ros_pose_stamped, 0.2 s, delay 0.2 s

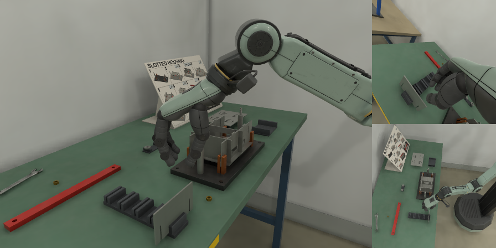R 714 255 148, 5 2 -100, 97 24 5, 18, tips 20 37 149, 28 75 150, 5 74 150, -17 75 145. Base. Camera 494 685 390, 41 -85 -33, -90 -43 -2
pose: {position: {x: 0.7138, y: 0.2546, z: 0.1482}, orientation: {x: 0.618, y: 0.786, z: 0.024, w: 0.012}}
gripper: {position: 0.0185}
thumb: {thumb_x: 0.0197, thumb_y: 0.0372, thumb_z: 0.1485}
index: {index_x: 0.0277, index_y: 0.0750, index_z: 0.1496}
middle: {middle_x: 0.0054, middle_y: 0.0745, middle_z: 0.1498}
ring: {ring_x: -0.0166, ring_y: 0.0749, ring_z: 0.1450}
base: {forward: 0.0000, left: 0.0000, turn_left: 0.000}

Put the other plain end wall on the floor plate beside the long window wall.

pose: {position: {x: 0.7117, y: 0.2958, z: 0.1142}, orientation: {x: 0.699, y: 0.715, z: 0.020, w: 0.017}}
thumb: {thumb_x: 0.0198, thumb_y: 0.0371, thumb_z: 0.1485}
middle: {middle_x: 0.0055, middle_y: 0.0745, middle_z: 0.1497}
ring: {ring_x: -0.0166, ring_y: 0.0750, ring_z: 0.1450}
base: {forward: 0.0000, left: 0.0000, turn_left: 0.001}
